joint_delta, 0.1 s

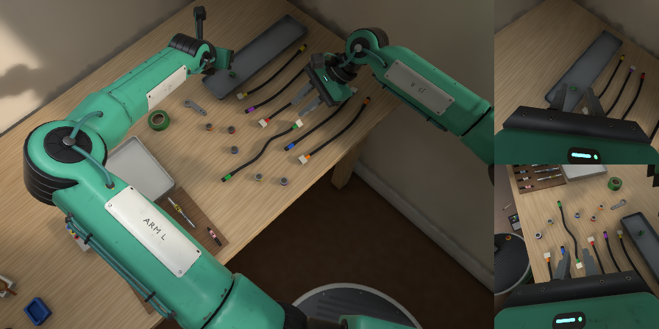R joints 83 -16 -78 44 -69 75 -80, 599 302 126, -32 58 -75, 75 64 18, 25. L joints -47 123 23 86 -70 25 9, 718 534 129, 63 -6 -77, -10 -100 0, 38. Torso joints 525. Camera 130 243 860, 36 19 -91, 23 -97 -11

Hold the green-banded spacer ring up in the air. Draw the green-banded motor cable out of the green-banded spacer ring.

R503501502499502504500500 L505498501500503508497500
